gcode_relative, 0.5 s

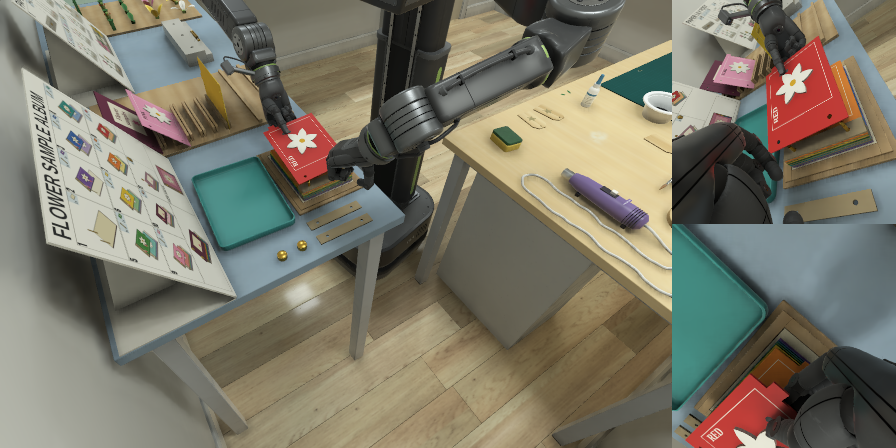R 463 104 885, 24 95 -19, -9 -18 -98, 0, tips 13 36 104, 19 44 105, 5 44 105, -9 35 47, -18 35 42. L 485 322 901, 0 0 -100, -23 97 0, 17, tips 14 -18 90, 14 -60 92, 5 -37 62, -9 -34 55, -19 -34 49. Base. Camera 845 656 1368, -45 -46 -77, -72 69 1

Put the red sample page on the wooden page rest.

T1 G91 G1 X79.7 Y-79.2 Z51.5 A3.1 B-4.7 C0.8 S0.0
T2 G91 G1 X-7.9 Y-35.5 Z-14.2 A-0.1 B0.1 C-9.3 S17.6
